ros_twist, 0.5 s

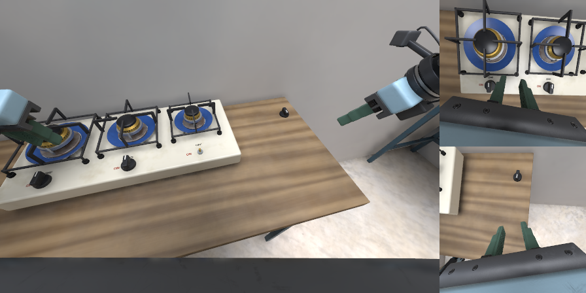R 493 -309 160, 36 22 -91, 51 -86 0, 34. L 421 367 161, 26 2 -96, 6 -100 -1, 28. Base. Head 0 52. Camera 201 0 419, 62 0 -79, 0 -100 0

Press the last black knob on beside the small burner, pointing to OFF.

right_twist: {linear: {x: 0.050, y: 0.023, z: -0.025}, angular: {x: -0.07, y: 0.09, z: 0.71}}
right_gripper: {position: 0.034}
left_twist: {linear: {x: 0.075, y: -0.093, z: 0.019}, angular: {x: -0.01, y: -0.42, z: -0.28}}
left_gripper: {position: 0.028}
cmd_vel: {linear: {x: 0.000, y: 0.000}, angular: {z: 0.000}}
head: {pan: 0.00, tilt: 0.00}
